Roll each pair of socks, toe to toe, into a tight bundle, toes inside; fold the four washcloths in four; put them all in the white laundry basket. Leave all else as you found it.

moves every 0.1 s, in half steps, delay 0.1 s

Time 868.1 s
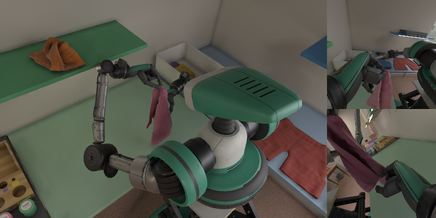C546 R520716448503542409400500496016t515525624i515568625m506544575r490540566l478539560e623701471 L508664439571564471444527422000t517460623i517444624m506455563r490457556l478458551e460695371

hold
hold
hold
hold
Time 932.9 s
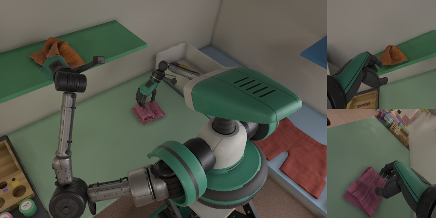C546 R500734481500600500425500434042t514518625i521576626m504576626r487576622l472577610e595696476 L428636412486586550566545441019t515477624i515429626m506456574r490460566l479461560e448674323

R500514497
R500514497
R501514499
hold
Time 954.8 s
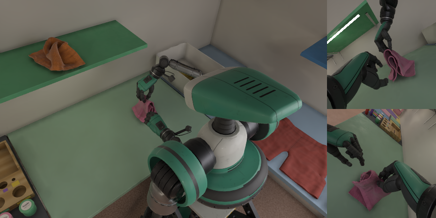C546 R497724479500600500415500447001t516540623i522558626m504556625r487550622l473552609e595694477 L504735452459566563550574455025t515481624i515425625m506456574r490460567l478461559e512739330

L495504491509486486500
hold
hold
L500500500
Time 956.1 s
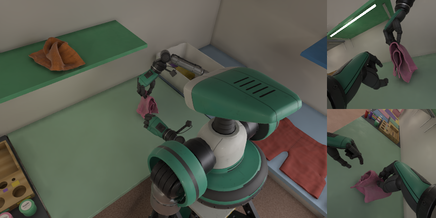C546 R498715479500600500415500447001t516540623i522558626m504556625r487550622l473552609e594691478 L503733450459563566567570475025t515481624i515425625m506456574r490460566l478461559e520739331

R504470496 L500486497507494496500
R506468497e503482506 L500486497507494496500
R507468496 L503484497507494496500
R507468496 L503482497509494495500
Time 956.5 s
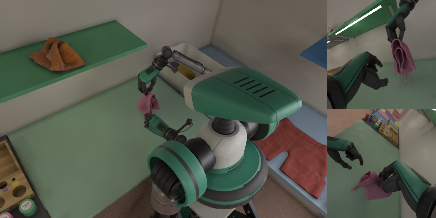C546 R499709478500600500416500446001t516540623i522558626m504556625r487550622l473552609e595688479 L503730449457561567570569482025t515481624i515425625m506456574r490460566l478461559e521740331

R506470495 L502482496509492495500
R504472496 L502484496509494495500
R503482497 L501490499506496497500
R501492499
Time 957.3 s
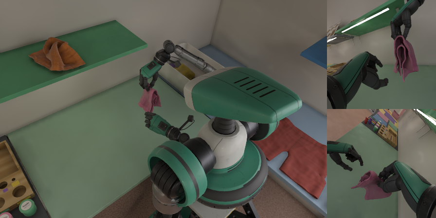C546 R500701477500600500416500446001t516540623i522558626m504556625r487550622l473552609e595685480 L504726449456557569573567491025t515481624i515425625m506456574r490460566l478461559e524739333

hold
hold
hold
hold
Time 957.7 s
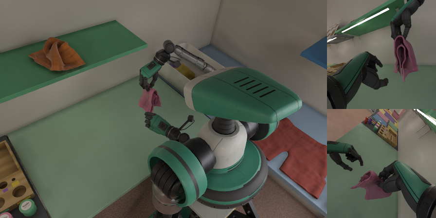C546 R500701477500600500416500446001t516540623i522558626m504556625r487550622l473552609e595685480 L504726449456557569573567491025t515481624i515425625m506456574r490460566l478461559e524739333

hold
hold
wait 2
L500490503509498495500t501502500i500498500
L498478507517496489500t501503500i500497500
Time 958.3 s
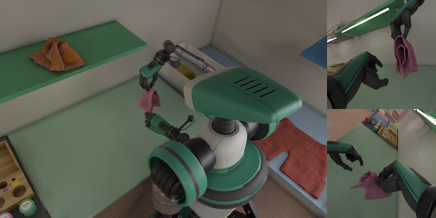C546 R500702477500600500416500446001t516540623i522558626m504556625r487550622l473552609e595685480 L504726449456557569574567491025t515481624i515425625m506456574r490460566l478461559e524739333

L497472508519496488500t500504500i499496500
L498472507520496489500i500498500
L500474508522496488500t500504500i500496500
L500474508522494488500t500502500i500498500
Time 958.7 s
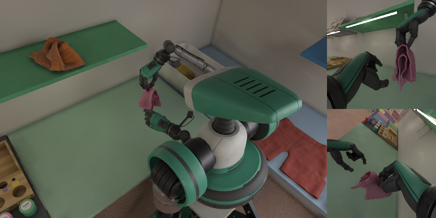C546 R500702477500600500416500446001t516540623i522558626m504556625r487550622l473552609e595685480 L504720451459550576579561503031t515485624i515422625m506456574r490460566l478461559e526739335

L498474510522494488500t500505500i500495500e501500521
L497474511522496488500t500502500i500498500e488502525
L497476514522498488500t500505500i500495500e489502524
L495478515522498488500t500502500i500498500e498500521
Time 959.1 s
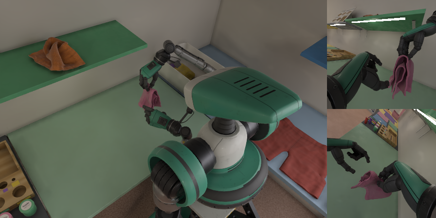C546 R500702477500600500416500446001t516540623i522558626m504556625r487550622l473552609e595685480 L503714453460540582584552515037t515489624i515417625m506456574r490460566l478461559e525740340

L495478515523498487500t500505500i500495500e501498521
L494478517522498485500t500502500i500498500e488498525
L494480517522498485500t500505500i500495500e475498529
L494480517522500488500e469498529
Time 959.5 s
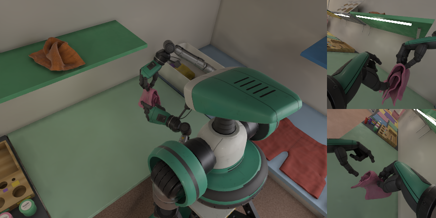C546 R500701477500600500416500446001t516540623i522558626m504556625r487550622l473552609e595685480 L502709457462530588588540524043t515493624i515413625m506456574r490460566l478461559e524739345

L495488510514500492500e480500519
Le493500507
hold
L501498499
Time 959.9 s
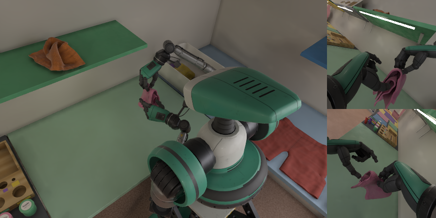C546 R500702477500600500416500446001t516540623i522558626m504556625r487550622l473552609e595686480 L501707459463524590590533528048t515496624i515410625m506456574r490460566l478461559e520739349

hold
hold
hold
hold
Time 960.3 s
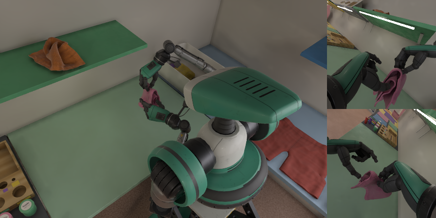C546 R500702477500600500416500446001t516540623i522558626m504556625r487550622l473552609e595685480 L501707459464524590590533528048t515496624i515410625m506456574r490460566l478461559e520739349

hold
hold
hold
hold
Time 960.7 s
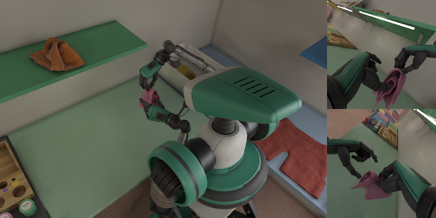C546 R500702477500600500416500446001t516540623i522558626m504556625r487550622l473552609e595685480 L501707459464524590590533528048t515496624i515410625m506456574r490460566l478461559e520739349

hold
hold
hold
L500500500504496502500
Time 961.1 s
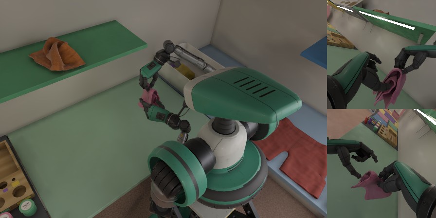C546 R500702477500600500416500446001t516540623i522558626m504556625r487550622l473552609e595685480 L501707459464524590590533528048t515496624i515410625m506456574r490460566l478461559e520739349

L499502501510492505500
L500502503511490506500
L500502503510490505500
L499502501510490505500e494498514
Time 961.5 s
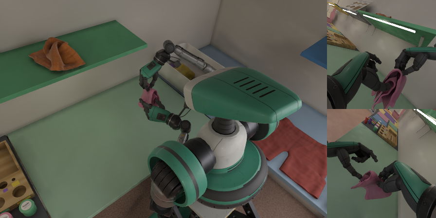C546 R500702477500600500416500446001t516540623i522558626m504556625r487550622l473552609e595685480 L501707459458517589587534535048t515496624i515410625m506456574r490460566l478461559e520739350

L499500501511490506500e484496518
L497500506510492505500
L494500511508492503500e484494523
L492500512506492503500e479494528
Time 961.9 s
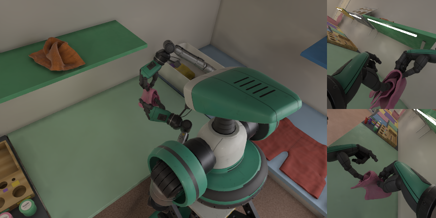C546 R500701477500600500416500446001t516540623i522558626m504556625r487550622l473552609e595685480 L500708460452509587584534543048t515496624i515410625m506456574r490460566l478461559e518738353

L492500512506494503500e482494525
L494502511e485494519
L494500511e482494516
L494500511e481494515
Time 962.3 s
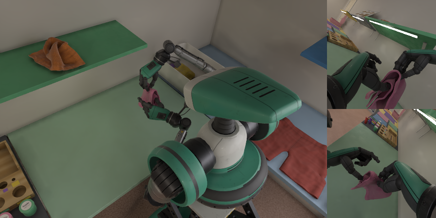C546 R500702477500600500416500446001t516540623i522558626m504556625r487550622l473552609e595685480 L498708463448505585581534547048t515496624i515410625m506456574r490460566l478461559e514737359

L493500510e483494514
L493500510e483492514
L495500510e484492512
L495500510e491494511
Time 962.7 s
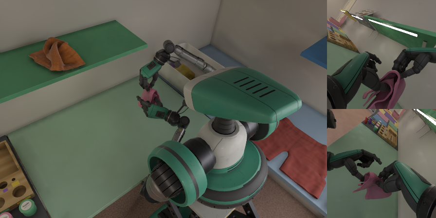C546 R500701477500600500416500446001t516540623i522558626m504556625r487550622l473552609e595685480 L497708465448505585581534547048t515496624i515410625m506456574r490460566l478461559e510736361

L494500508
hold
L499500501
hold
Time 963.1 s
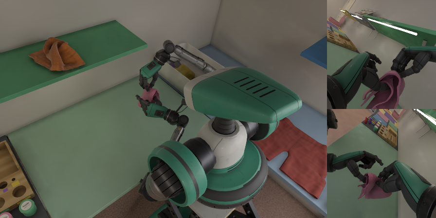C546 R500702477500600500416500446001t516540623i522558626m504556625r487550622l473552609e595685480 L496708466448505585581534547048t515496624i515410625m506456574r490460566l478461559e509735363

hold
L500498500
hold
hold
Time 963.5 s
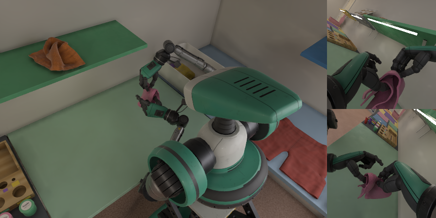C546 R500702477500600500416500446001t516540623i522558626m504556625r487550622l473552609e595685480 L496708467448506585581534547048t515496624i515410625m506456574r490460566l478461559e509735363

hold
hold
hold
hold
hold
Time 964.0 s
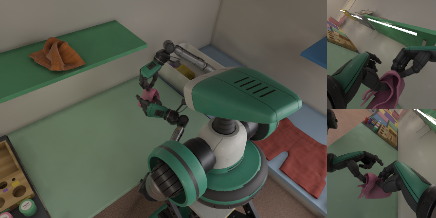C546 R500702477500600500416500446001t516540623i522558626m504556625r487550622l473552609e595685480 L496708467448506585581534547048t515496624i515410625m506456574r490460566l478461559e509735363

hold
L504500502e496498507
L507500504e492494512
L508500506e492494515
L511498506e492492515
